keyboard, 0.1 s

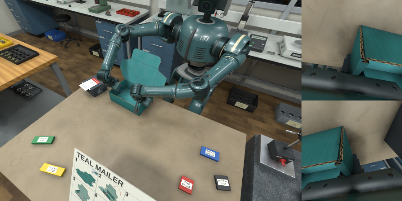R -201 694 726, 24 90 36, -83 0 55, 9. L -8 696 600, 24 91 34, -83 1 56, 10. Base. Camera 719, 2 74 68, 100 -3 0

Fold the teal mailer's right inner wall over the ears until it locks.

R> x9 L> x1
